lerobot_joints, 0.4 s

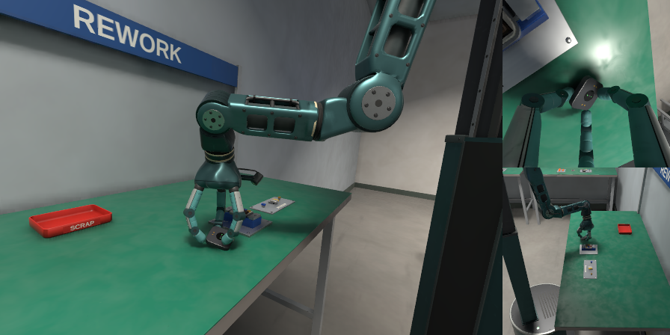R joints -7 4 87 -27 -92 -90, 400 20 824, -3 22 -97, -10 97 23, 40, tips 0 -29 152, 25 14 152, -23 13 152. Torso joints 795. Base. Camera 270 466 1036, 14 -98 -15, -99 -15 7
{"j1.pos": -6.6, "j2.pos": 4.3, "j3.pos": 87.4, "j4.pos": -26.9, "j5.pos": -92.4, "j6.pos": -90.4, "grip.pos": 27, "thumb_x.pos": 0.0, "thumb_y.pos": -29.3, "thumb_z.pos": 152.4, "index_x.pos": 24.9, "index_y.pos": 14.3, "index_z.pos": 151.8, "middle_x.pos": -23.1, "middle_y.pos": 13.3, "middle_z.pos": 152.2, "t1.pos": 794.7, "forward.pos": 0.0, "left.pos": 0.0, "turn_left.pos": 0.0}

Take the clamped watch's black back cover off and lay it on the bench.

{"j1.pos": -6.1, "j2.pos": 3.9, "j3.pos": 87.6, "j4.pos": -27.3, "j5.pos": -91.6, "j6.pos": -90.3, "grip.pos": 39, "thumb_x.pos": 0.0, "thumb_y.pos": -37.1, "thumb_z.pos": 152.2, "index_x.pos": 32.6, "index_y.pos": 19.1, "index_z.pos": 152.0, "middle_x.pos": -30.8, "middle_y.pos": 17.3, "middle_z.pos": 152.3, "t1.pos": 794.5, "forward.pos": 0.1, "left.pos": 0.0, "turn_left.pos": 0.0}
